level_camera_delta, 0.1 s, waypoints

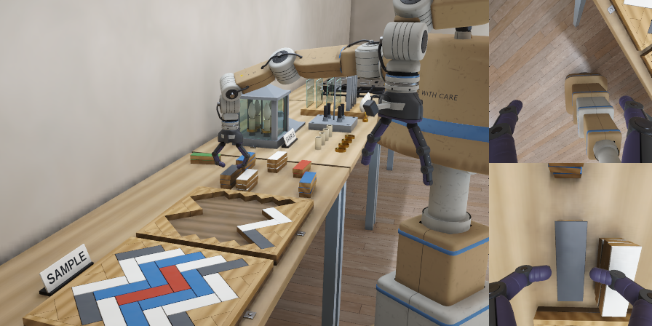R -54 578 1804, 0 100 0, 94 0 -35, 45, tips 0 -31 130, 0 31 131. L 284 308 957, 0 100 0, -57 0 82, 126, tips 0 75 146, 0 -74 147. Base. Camera 638, 0 30 96, 100 1 0

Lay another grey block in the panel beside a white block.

R501507500500498500501t500499500i500500500 L500500500500500500500 B499500500
